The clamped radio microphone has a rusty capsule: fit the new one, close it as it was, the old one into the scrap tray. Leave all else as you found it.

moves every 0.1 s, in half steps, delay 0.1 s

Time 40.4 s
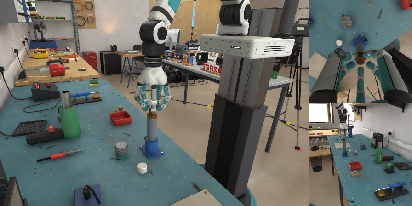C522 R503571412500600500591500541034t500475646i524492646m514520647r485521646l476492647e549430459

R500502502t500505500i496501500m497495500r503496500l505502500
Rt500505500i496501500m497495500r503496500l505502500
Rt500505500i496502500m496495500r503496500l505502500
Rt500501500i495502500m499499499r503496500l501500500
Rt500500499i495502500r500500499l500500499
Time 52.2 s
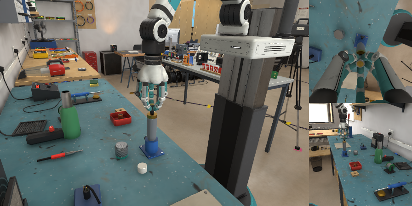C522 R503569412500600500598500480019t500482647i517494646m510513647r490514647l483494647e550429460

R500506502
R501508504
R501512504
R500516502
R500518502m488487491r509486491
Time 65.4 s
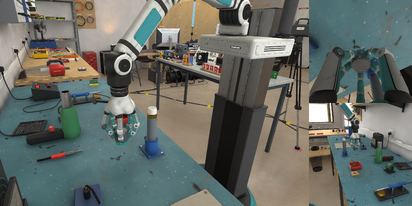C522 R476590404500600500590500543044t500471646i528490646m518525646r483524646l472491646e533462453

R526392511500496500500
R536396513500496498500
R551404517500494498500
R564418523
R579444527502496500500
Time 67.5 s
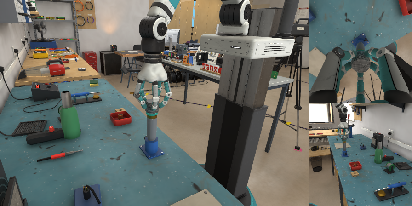C522 R503568412500600500587500549044t500471646i528491646m518525646r483524646l472491646e550429461

R503506504500524500500
R503506504500530500500
R500506502500534500500
R500506502500538500500
R501504504500548500500
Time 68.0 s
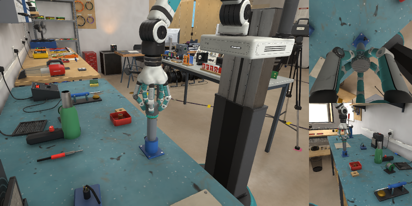C522 R503570412500600500597500524044t500471646i528491646m518525646r483524646l472491646e550430460

R501500504500562500500
R500500502500582500500
R502500502500598500500
R502500502500606500500
R502500502500608500500
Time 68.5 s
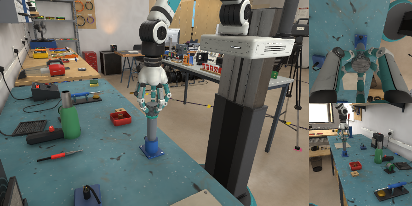C522 R503570412500600500589500454044t500471646i528490646m518525646r483524646l472491646e549430460

R502500502500608500500
R500500502500606500500
R500500502500606500500
R502500502500608500500
R502500502500608500500
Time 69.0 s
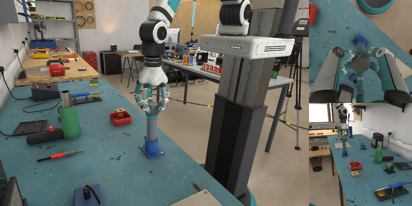C522 R503570412500600500509500400044t500470646i528490646m518525646r483524646l472491646e549430460

R500500502500608500500
R500500502500608500500
R500500502500608500500
R500500502498608500500
R500500502498608500500
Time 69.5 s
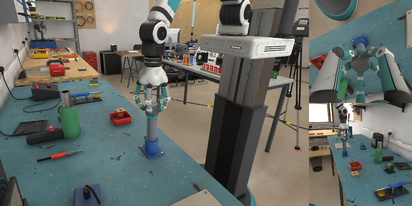C522 R503570412500600500421500439044t500470646i528490646m518524646r483524646l472490646e549430460

R500500502500608500500t500511495i486506494m493489495r508487493l515503494
R500500500500608500500
R500500500500606500500
R500500502500606500500
R500500502500608502500
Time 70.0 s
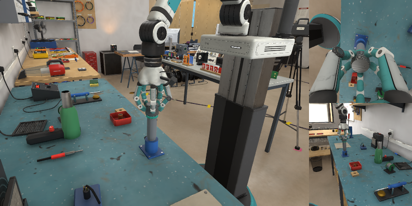C522 R503570412501600500406500534044t500470646i528490646m518525646r482523646l472490646e549430460

R500500502500608502500
R500500502498608500500
R500500502498608500500
R500500502500608500500
R500500502500608500500
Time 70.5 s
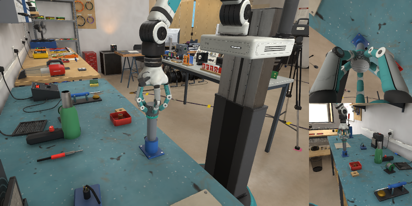C522 R503570412500600500478500598044t500471646i528491646m518525646r482523646l472490646e549430460

R500500502500608502500
R500500502500600502500
R500500502500562500500
R500500502500522500500
hold
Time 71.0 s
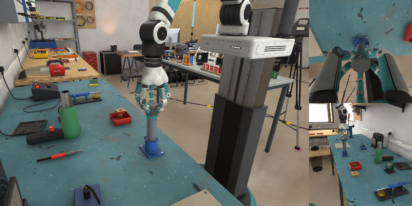C522 R503570412500600500553500585044t500471646i528491646m518525646r482524646l472490646e549430460

hold
Rt500508497i490504496m495491496r507490495l511503495
R500500502500496500500t500503499i496501499m498497499r502497499l504501499
Rt500499500i501500500m500501500r499500500l499500500
R500500502500496500500
R501500504498494500500t500499500m501500500r500500499l499499500
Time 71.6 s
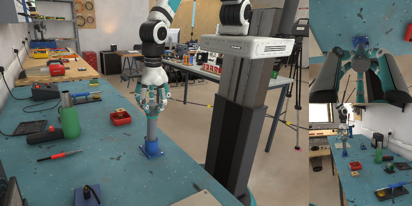C522 R503570412500600500552500585047t500470646i529491646m518526646r481525647l470490646e549430459

R501500504498486500500t500499500i501499500m501500500r500501500
R500498502500452500500t500497500i503499500m502501500r499502500l498499500
R500498502500416500500m502502500r499502500l498499500
R503498504500400500500i502499500m501501500r499502500
R503498504500398500500l499500500
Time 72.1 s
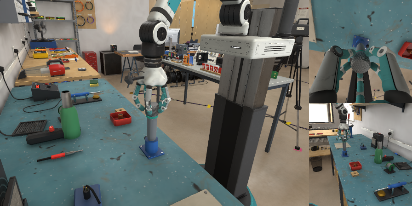C522 R503571412500600500511500599052t500466646i532490646m520528646r479527646l468489646e549431459

R500498502500398500500t500499500l499500500
R500498502500398500500i501500500r500501500
R501498504500398500500t500499500l499500500
R501496504500398500500m500501500
R501496504500398500500
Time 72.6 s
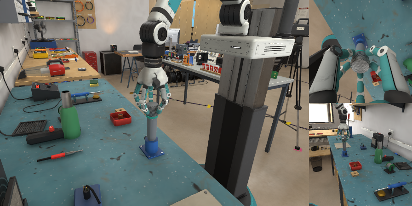C522 R503571412500600501425499566054t500465646i533489646m520528646r479528647l467489646e549430459

R500498502500398498500
R500498502500398498500
R501498504498398500500
R503498504498396500500
R502498502500396500500
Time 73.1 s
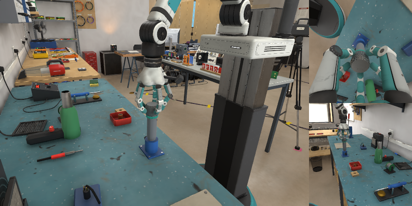C522 R503570412500600500403500476054t500465646i533489646m520529646r479528647l467489646e549430460

R500498502500398500500
R500498502500398500500
R501498504500398500500
R501498504500398500500
R501498504500398500500
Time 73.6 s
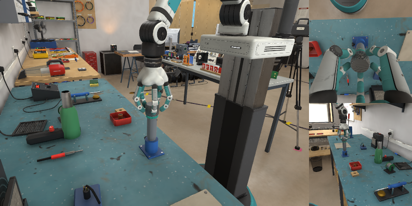C522 R503570412500600500464500407054t500465646i533489646m520529646r479528647l467489647e549430460

R500498502500398500500
R502498502500398500500
R502496502500398500500
R501496504500398500500
R501498504500404500500
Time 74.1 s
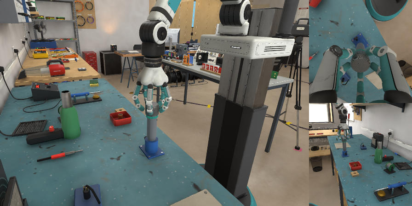C522 R503570412500600500556500417054t500465646i533489646m520529646r479528647l467489647e549430460

R501498504500440500500
R500498502498478500500
hold
hold
R503498504500502500500t500501500i499500500m500499500r501499500l501501500
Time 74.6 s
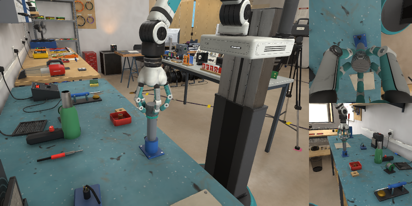C522 R503570412500600500582500443054t500465646i533489646m520529646r479528647l467489647e549430460

R503498504500504500500t500504500i496501500m498496500r503496500l504502500
R501498504500506500500
R501498504500514500500t500504500m498497500r503496500l505501500
R501498504500546500500t500504500i496501500m497497500r503496500l505501500
R503498504500582500500t500499500i501500500m497497500r500499500l500499500
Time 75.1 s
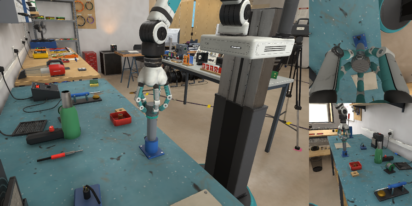C522 R503570412500600500576500435047t500469646i530490646m519526646r482525647l470490647e549430460

R503498504500600500500t500501499i498501499m498498499r502497498l503501498
R502498502500604500500t500506498i492503497m496494497r505492496l509503496
R500498502500604500500t500511496i486505494m493490494r509487493l516505493
R501498504500604500500t500511496i486505494m492489494r509486493l517505493
R501498504500602500500l516505493
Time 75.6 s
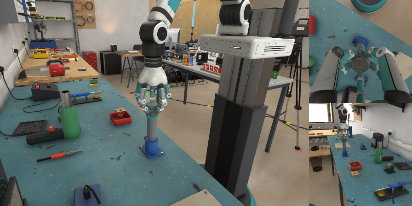C522 R503570412500600500493500400044t500470646i529490646m518524646r483525646l471491646e550430460

R501498504500602500500
R501498504500604500500
R500498502500604500500
R500498502500604500500
R501498504500604500500
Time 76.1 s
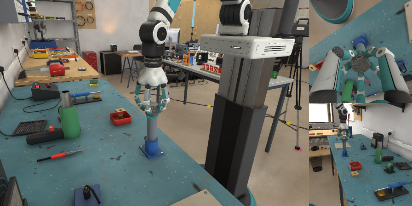C522 R503571412500600500414501449043t500470646i529490646m518524646r483524646l471491646e549430460

R503498504500602502500
R503498504500602502500
R501498504498604500500
R501498504498604500500
R500498502500602500500
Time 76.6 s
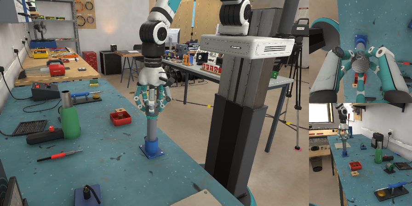C522 R503571412500600500409500542043t500470646i529490646m518524646r483524646l471491646e549430460

R500498502500602500500
R500498502500604500500
R500498502500604500500
R500498502500604500500m491490495r507486494
R501498504500602502500
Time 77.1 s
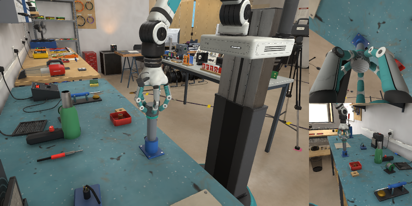C522 R503571412500600500483500599043t500470646i529490646m518524646r483524646l471491646e549430460

R503498504500602502500
R502498502500596500500
R500498502500562500500
hold
hold
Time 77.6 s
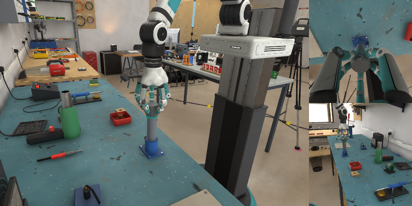C522 R503571412500600500555500583044t500470646i529490646m517524646r483524646l471491646e549430460

hold
R501498504500498500500t500505498i493502497m496494497r504493497l508503497
Rt500499500i499500500m500499500r501500500l501500500
R502498502500496500500i501500500m501500500r500501500l499500500
Rt500499500i501500500m501501500r500501500
R501498504500494500500i501500500r499500500l499500500
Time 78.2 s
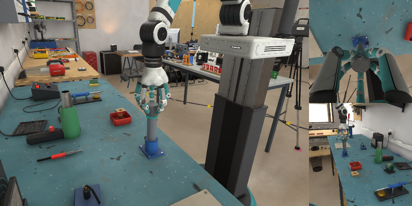C522 R503571412500600500554500584046t500469646i530490646m518525646r482525647l470490647e549430460

R501498504500486500500t500499500m500501500r499501500
R501498504500454500500t500497500i502499500m501502500r498502500l497499500
R500498502500418500500
R500498502500400500500i501499500
R503498504500398500500i501500500m501501500r499501500
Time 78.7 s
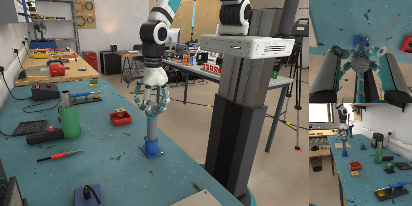C522 R503571412500600501522500598051t500466646i532489646m519527646r480527647l468489647e549430459

R503498504500398498500t500499500i501500500r499501500
R500498502498398498500m501501500
R500498502498398500500
R501498504500398500500
R501498504500398500500
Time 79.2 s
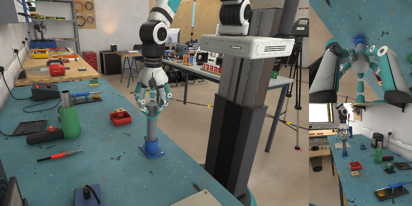C522 R503571412500600500433500574054t500465646i533489646m520528646r479528647l467489647e549430460

R501498504500398500500
R500498502500398500500
R500498502500398500500
R500498502500398500500
R503498504500398500500
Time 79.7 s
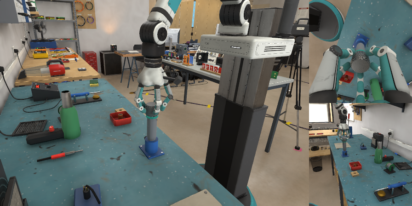C522 R503571412500600500401500488055t500465646i533489646m520529646r479529647l467489647e549430459

R503498504500398500500
R501498504500398500500
R500496502500398500500
R500498502500398500500
R500498502500398500500
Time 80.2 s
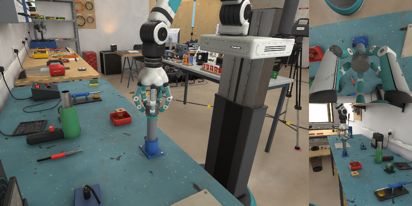C522 R503571412500600500453500412055t500465646i533489646m520529646r479529647l467489647e550430460

R501498504500398500500
R501498504500398500500
R501498504500398500500
R502498502500398500500
R502498502500406500500
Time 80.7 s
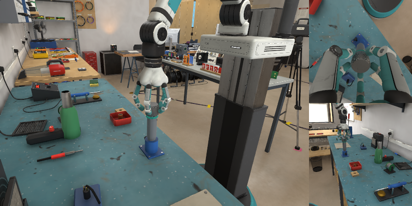C522 R503571412500600500545500411055t500465646i533489646m520529646r479529647l467489647e549430460

R500498502500440500500
R501498504500478500500
hold
hold
R500496502500502500500t500501500i499500500m500499500r501498500l502501500
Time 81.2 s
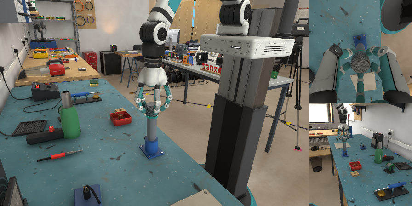C522 R503571412500600500580500440055t500465646i533489646m520529646r479529647l467489647e549430460

R500496502500504500500t500504500i496501500m498496500r503496500l505502500
R500498502500506500500r503496500
R500498502500512500500t500504500i496501500m497496500r503496500l505502500
R501498504498546500500t500504500i501500500m497496500r502498500l505502500
R503498504498582500500t500501500i499501500m499500500r501498499l502500499
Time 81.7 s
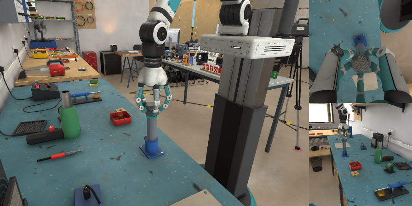C522 R503571412500600501577500436047t500468646i531490647m519526647r482526647l471491647e549430459

R503500504500600500500t500504498i493503497m496495497r504493497l507502497
R502500502500602500500t500508496i487504495m492490494r508488494l513504494
R500498502500602500500t500511495i485505493m491487493r510486492l516505492
R501498504500602500500i486505494m491489494r509487493
R501498504500602500500l515505493
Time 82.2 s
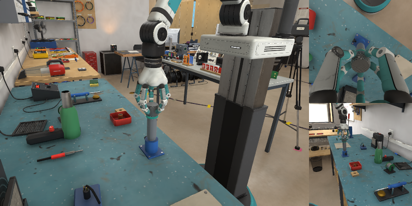C522 R503571412500600500501500400044t500470646i529490646m518524646r483524646l472491646e549430459

R503498504500604500500
R502498502500604500500
R502498502498602500500
R502498502498602500500
R502498502500602500500
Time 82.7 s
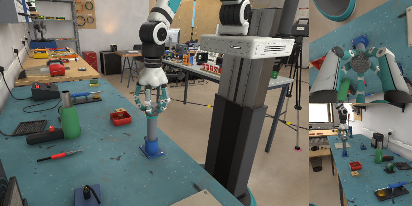C522 R503571412500600500418500442044t500470646i529491646m518524646r483524646l472491646e549430459

R500498502500602500500
R500498502500602500500
R500498502500602500500i486503495
R500498502500602500500
R500498502500602500500
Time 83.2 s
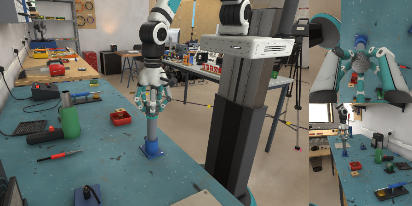C522 R503571412500600500406500533044t500470646i529491646m518524646r483524646l472491646e549431459

R500498502500604502500
R500498502500604502500
R500498502498602500500
R500498502498602500500
R500498502500602500500
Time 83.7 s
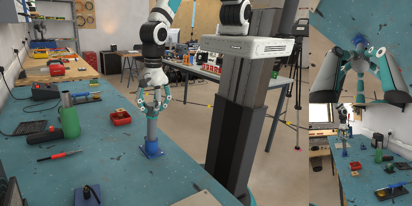C522 R503571412500600500473500596044t500470646i529490646m518524646r483524646l472491646e549431459

R500498502500602500500
R500498502500596500500
R500498502500560500500
hold
hold
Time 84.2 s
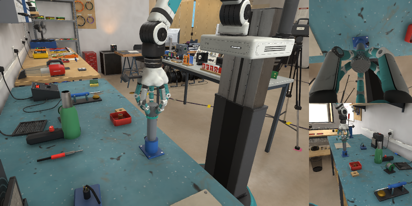C522 R503571412500600500553500585044t500470646i529490646m518524646r483524646l472491646e549431459

R500498502500500500500
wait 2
R500498502500498500500t500507497i489502496m494492496r506489495l511504495
Rt500502499i496501499m498497499r502496499l504501499
R500498502500496500500t500499500i501500500m501500500r500501500l499500500
hold
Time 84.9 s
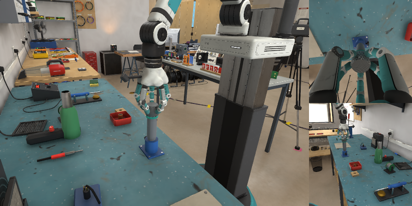C522 R503571412500600500553500585045t500469646i530491646m518525646r482525647l472491646e549431459

R500498502500494500500t500499500i501499500m501500500r500501500
R501498504500486500500t500499500m500500499l499500500
R501498504498452500500t500497500i502499500m501502500r499501500l498499500
R501498504498416500500t500498500
R501498504500398500500t500499500m501501500
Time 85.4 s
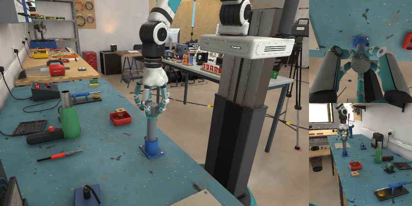C522 R503571412500600500529500596050t500467646i532490646m519527646r481527647l469490647e549431459

R501498504500396500500r499502500l498499500
R502498502500396500500t500499500
R502498502500394500500
R501498504500394500500m501501501r499500500l499500500
R501498504500396500500r499500500
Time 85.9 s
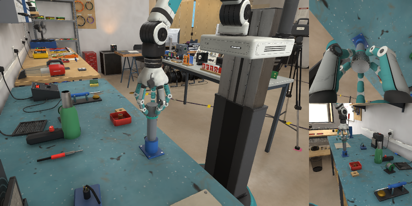C522 R503571412500600500437500577053t500466646i533490646m520527646r480529647l467489647e549431459

R501496504500396500500t500499501i501499500
R500496502500394500500
R500498502500394500500
R500498502500396500500
R501498504500396498500
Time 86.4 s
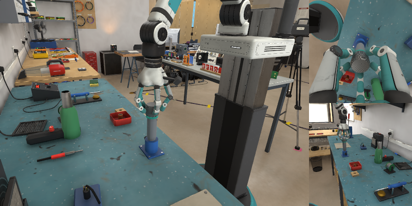C522 R503571412500600500400500490055t500464647i534489646m521528647r479528647l467489647e549430459

R501498504500396498500
R501498504500396500500
R502498502500394500500
R502498502500394500500
R500498502500396500500
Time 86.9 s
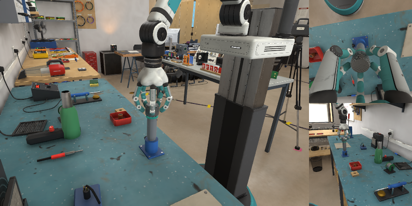C522 R503571412500600500453500412055t500464647i534489646m521528647r479528647l467489647e549431459

R501498504500396500500
R501498504500396500500
R503496504500396500500
R502496502500394500500
R500498502498394500500
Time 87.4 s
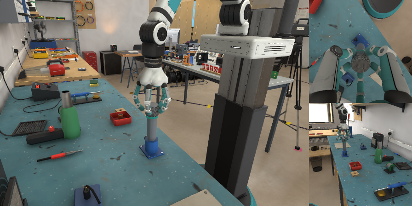C522 R503571412500600500547500412055t500464647i534489646m521528647r479528647l467489647e549430459

R501498504498396500500
R501498504500398500500
R500498502500430500500
R500498502500472500500
hold
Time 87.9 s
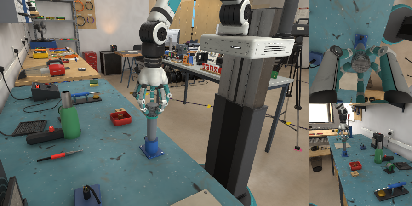C522 R503571412500600500596500472055t500464647i534489646m521528647r479528647l467489647e549430460

hold
R503498504500502500500t500502500i500501500m499499500r501499500l501500500
R503498504500504500500t500505500i496502500m497496500r503496500l504501500
R501498504500506500500t500506500m496496500r503495500l505502500
R500498502500512500500t500506500i496501500m496495500r503495500l505502500
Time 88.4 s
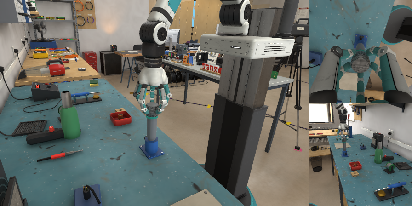C522 R503571412500600500596500471050t500467647i532490646m520526647r481527647l469490647e549430459

R500498502500546500500t500501500i495501500m499499500r504495500l505502500
R503498504500582500500r501499499l500500499
R503498504500600500500t500506498i494502498m495493497r504494497l507501498
R501498504500604500500t500512495i488505494m490487493r508488493l514503494
R501498504500604500500t500516493i483507491m487483490r512483490l521505490
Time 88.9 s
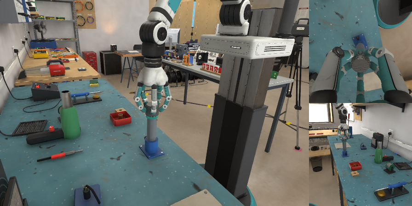C522 R503571412500600500561500421045t500469647i529490647m518525647r482524647l470491647e549430460

R501498504500602500500l520505491
R501498504500602500500m489484491
R500496502500602502500
R500496502500604502500
R501496504498604500500
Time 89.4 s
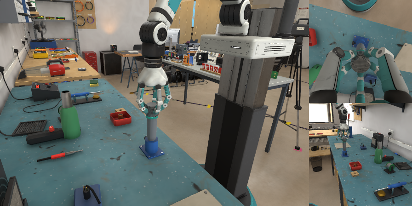C522 R503571412500600501470501405043t500471647i528490646m517524647r483524646l471492646e549431459

R501496504498602500500
R500498502500602500500
R502498502500602500500
R503496504500604500500
R501496504500604500500
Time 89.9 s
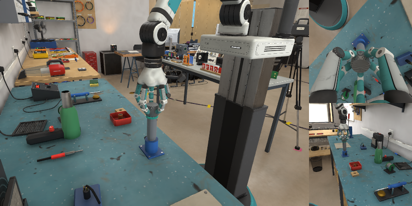C522 R503571412500600500405500470043t500471647i528490646m517524647r483524646l471492646e549431459

R501498504500602500500
R501498504500602500500
R501496504500602500500i485507492r510483491l519503491
R500498502500602502500
R502498502500604502500
